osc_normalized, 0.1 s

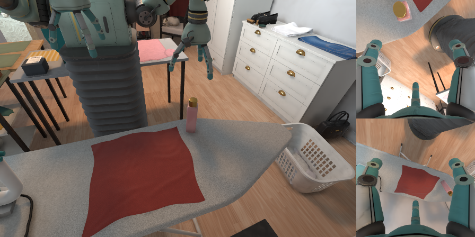R 382 33 1198, 0 0 -100, 0 100 0, 142, tips 0 -82 147, 71 41 147, -71 41 147. L 362 378 1097, 0 0 -100, 0 -100 0, 142, tips 0 82 147, 71 -41 147, -71 -41 147. Base. Camera 973 230 1394, -74 11 -66, 14 99 1

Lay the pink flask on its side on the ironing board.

[0.000, 0.000, 0.000, 0.000, 0.000, 0.000, -1.00, 0.000, 0.000, 0.000, 0.000, 0.000, 0.000, 0.000, 0.000, 0.000, 0.000, 0.000, 0.000, 0.000, 0.000, 0.000, -1.00, 0.000, 0.000, 0.000, 0.000, 0.000, 0.000, 0.000, 0.000, 0.000, 0.129, 0.126, -0.008]
